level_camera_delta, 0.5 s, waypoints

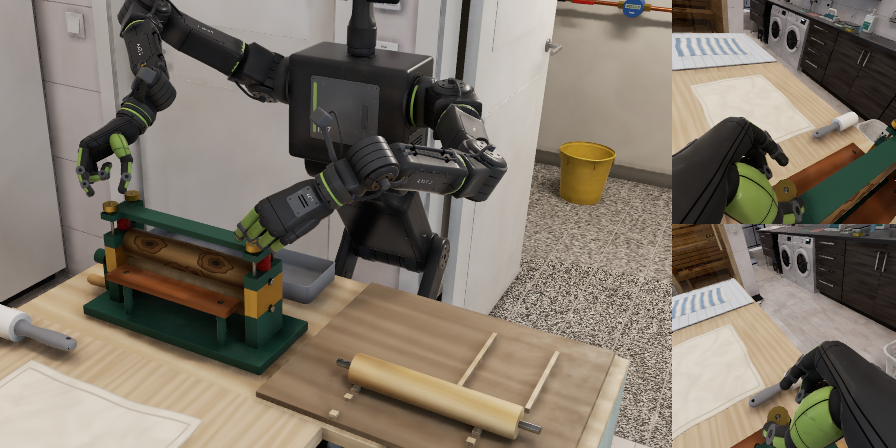R -383 548 1291, 21 71 -68, -96 0 -29, 23, tips 15 20 124, 15 73 126, 6 43 75, -10 40 66, -21 39 60. L -113 551 1143, -52 71 48, 68 0 73, 23, tips 15 -20 124, 15 -73 125, 6 -43 74, -10 -40 66, -21 -39 60. Base. Camera 1648, 1 42 91, 100 -3 0

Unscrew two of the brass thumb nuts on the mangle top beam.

R505528498500500500499t500500500i500499500m500500500r500500499l500500500 L503523501500500500501t500499500i500499500m500500500r500500499l500500499 B500500500
